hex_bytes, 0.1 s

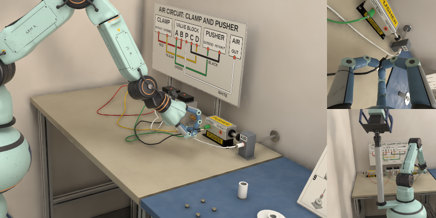R 137 583 1412, 73 64 22, 56 -39 -73, 10, tips 0 -14 132, 9 4 130, -12 8 133. Base. Camera 671, 2 34 94, 100 -4 0

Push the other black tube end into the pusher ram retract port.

8727E08DD882806790FFF800800800800800800800800800800800800
